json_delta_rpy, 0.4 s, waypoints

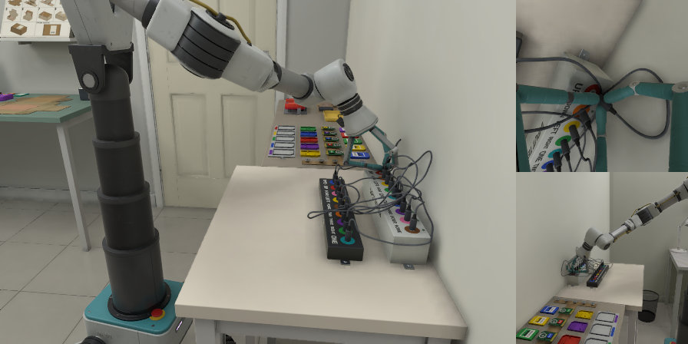R 720 130 59, 54 8 -84, 83 13 55, 8, tips 0 -11 165, 9 5 166, -9 4 166. Base. Camera 611 -817 426, -24 90 -38, 97 25 0

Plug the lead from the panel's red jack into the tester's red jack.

{"arm": {"position": {"x": -10.7, "y": -2.7, "z": -1.7}, "rotation": {"roll": -0.9, "pitch": 5.6, "yaw": 0.0}, "grip": 0.00, "thumb": {"thumb_x": 0.0, "thumb_y": 6.5, "thumb_z": -3.8}, "index": {"index_x": -11.6, "index_y": -6.0, "index_z": -6.1}, "middle": {"middle_x": 11.2, "middle_y": -4.8, "middle_z": -5.4}}}
